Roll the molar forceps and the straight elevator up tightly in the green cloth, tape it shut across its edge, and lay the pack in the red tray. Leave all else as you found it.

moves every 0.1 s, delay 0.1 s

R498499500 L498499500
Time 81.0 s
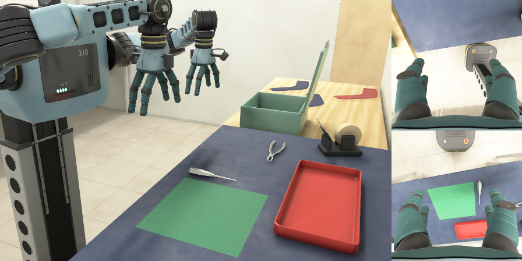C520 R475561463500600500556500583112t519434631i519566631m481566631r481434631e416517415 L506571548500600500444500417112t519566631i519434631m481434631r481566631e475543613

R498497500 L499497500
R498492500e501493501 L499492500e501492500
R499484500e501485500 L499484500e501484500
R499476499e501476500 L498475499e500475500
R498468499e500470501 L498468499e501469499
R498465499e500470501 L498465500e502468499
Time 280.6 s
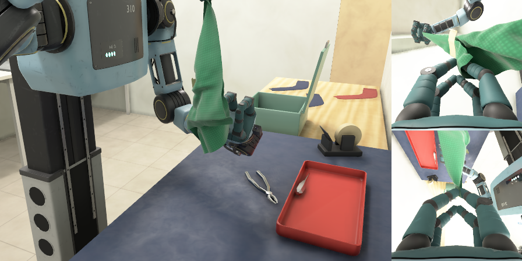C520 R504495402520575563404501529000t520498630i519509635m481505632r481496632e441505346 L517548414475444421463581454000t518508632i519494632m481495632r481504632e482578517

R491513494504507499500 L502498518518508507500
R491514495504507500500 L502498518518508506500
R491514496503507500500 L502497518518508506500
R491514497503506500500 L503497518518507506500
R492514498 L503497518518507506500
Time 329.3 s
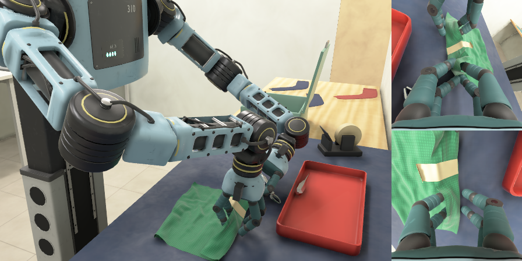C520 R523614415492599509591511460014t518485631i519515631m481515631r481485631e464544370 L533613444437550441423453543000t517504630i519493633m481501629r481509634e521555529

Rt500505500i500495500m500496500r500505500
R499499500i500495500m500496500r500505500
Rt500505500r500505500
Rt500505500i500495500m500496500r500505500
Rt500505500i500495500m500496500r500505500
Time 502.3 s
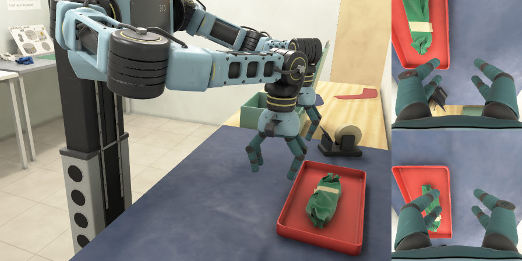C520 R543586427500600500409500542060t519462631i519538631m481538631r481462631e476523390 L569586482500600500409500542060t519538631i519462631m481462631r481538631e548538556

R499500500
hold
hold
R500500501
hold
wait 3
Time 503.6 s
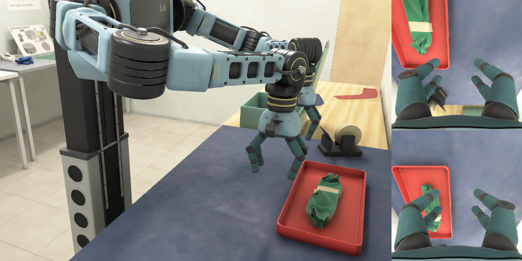C520 R544586427500600500409500542060t519462631i519538631m481538631r481462631e476524391 L569586482500600500409500542060t519538631i519462631m481462631r481538631e548538556

hold
hold
hold
hold
hold
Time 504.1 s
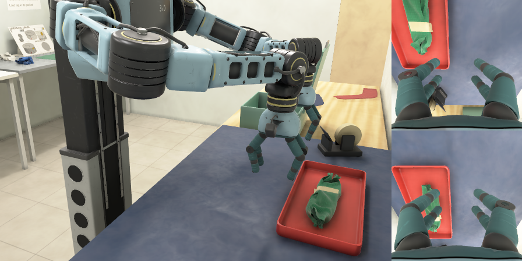C520 R544586427500600500409500542060t519462631i519538631m481538631r481462631e476524391 L569586482500600500409500542060t519538631i519462631m481462631r481538631e548538556

done
